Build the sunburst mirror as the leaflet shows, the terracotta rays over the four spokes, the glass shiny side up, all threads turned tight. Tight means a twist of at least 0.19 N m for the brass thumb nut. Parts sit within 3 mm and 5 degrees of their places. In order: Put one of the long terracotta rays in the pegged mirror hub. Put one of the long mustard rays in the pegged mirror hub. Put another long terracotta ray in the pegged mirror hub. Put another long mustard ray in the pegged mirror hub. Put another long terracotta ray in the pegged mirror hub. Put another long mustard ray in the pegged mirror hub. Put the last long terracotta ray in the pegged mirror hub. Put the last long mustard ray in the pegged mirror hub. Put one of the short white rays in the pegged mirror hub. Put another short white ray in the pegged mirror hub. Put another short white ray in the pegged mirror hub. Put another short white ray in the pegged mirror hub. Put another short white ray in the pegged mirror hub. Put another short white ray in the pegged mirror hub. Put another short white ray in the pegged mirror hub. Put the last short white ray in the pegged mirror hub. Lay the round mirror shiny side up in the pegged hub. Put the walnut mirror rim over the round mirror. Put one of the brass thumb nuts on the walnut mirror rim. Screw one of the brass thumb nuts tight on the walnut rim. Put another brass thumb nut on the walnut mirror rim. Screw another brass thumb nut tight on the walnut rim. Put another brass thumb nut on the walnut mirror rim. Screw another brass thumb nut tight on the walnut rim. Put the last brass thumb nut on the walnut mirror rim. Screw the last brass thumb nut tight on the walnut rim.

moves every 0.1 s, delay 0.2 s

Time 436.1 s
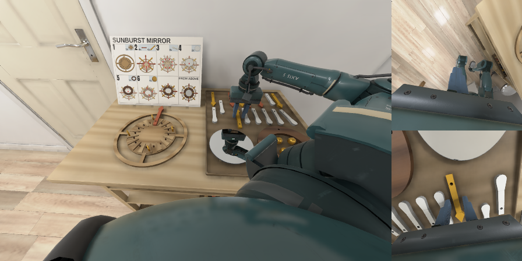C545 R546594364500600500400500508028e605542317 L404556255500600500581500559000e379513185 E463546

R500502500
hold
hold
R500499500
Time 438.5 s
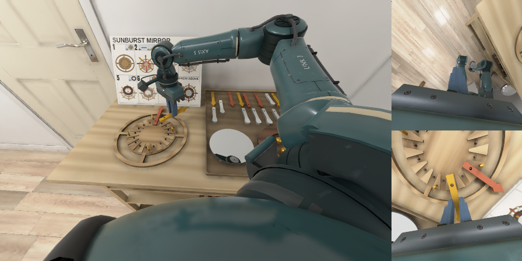C546 R476586358500600500432500574013e550520346 L404556255500600500581500559000e379513185 E463546

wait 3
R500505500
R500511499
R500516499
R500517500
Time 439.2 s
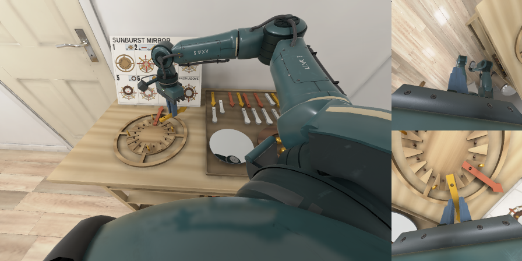C546 R476587358500600500432500574013e550521346 L404556255500600500581500559000e379513185 E463546

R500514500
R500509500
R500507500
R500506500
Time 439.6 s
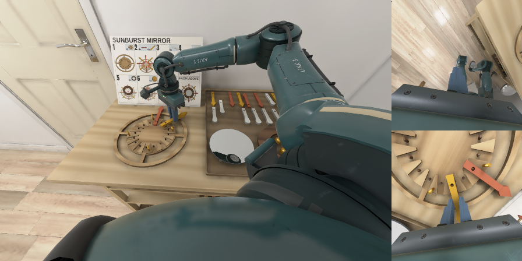C546 R476594358500600500432500574013e549523347 L404556255500600500581500559000e379513185 E463546

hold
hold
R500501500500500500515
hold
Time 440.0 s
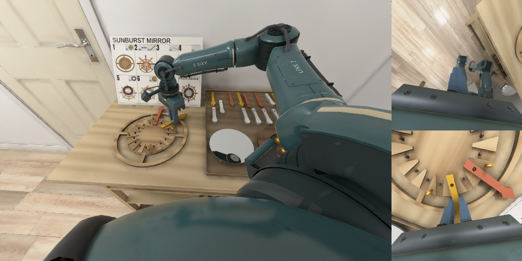C545 R476596358500600500432500574013e549524347 L404556255500600500581500559000e379513185 E463546

hold
hold
R500497500
R500491500
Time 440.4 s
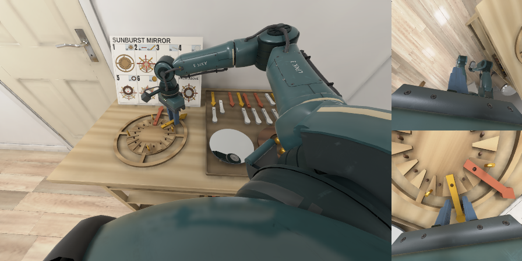C546 R476596358500600500432500574028e549524347 L404556255500600500581500559000e379513185 E463546

R503481500500502500500
R508471501500505500500
R521471505500514500500e522488494
R540482510500526500500e538494491
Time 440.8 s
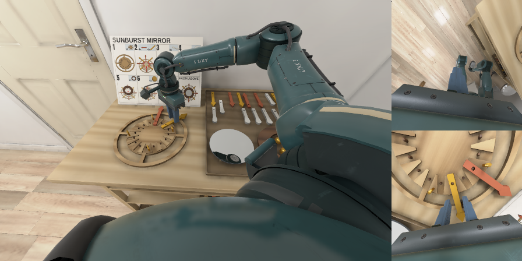C546 R476592358500600500433500574028e550523347 L404556255500600500581500559000e379513185 E463546

R551493514499535500500e546503489
R551498514499538500500e543508488
R545500513500539500500e538508487
R542500513500539499500
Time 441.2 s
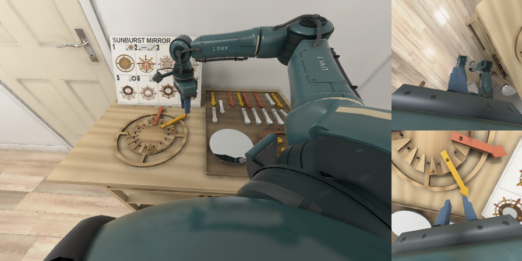C545 R492583362500600500464500593028e565521343 L404556255500600500581500559000e379513185 E463546

R540500514500540499500
R538500516500540500500
R536500518500539500500
R536500519499539500500
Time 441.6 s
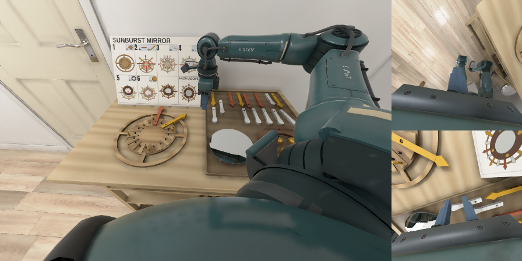C545 R511583368500600500523500597028e580525338 L404556255500600500581500559000e379513185 E463546

R534500523499539500500
R532500528500539499500
R530502534500539499500e500499500
R528505539500539500500e494496504
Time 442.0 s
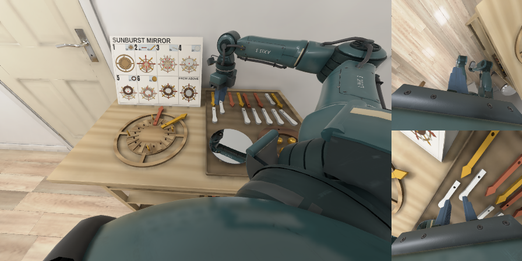C546 R527583377499600500574501567028e588530333 L404556255500600500581500559000e379513185 E463546

R526509540500535500500e490497507
R523513537500528500500e487498509
R518514529501519500500
R511512519501509499500
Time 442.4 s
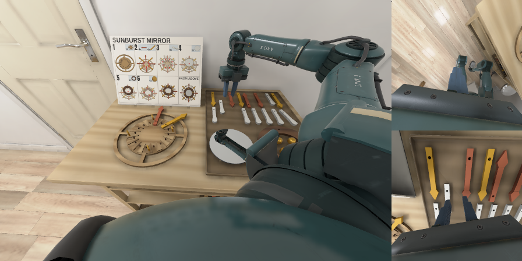C545 R539585393500600499599500515028e586529334 L404556255500600500581500559000e379513185 E463546

R506508511501503499500
R502504506
R501502503
hold
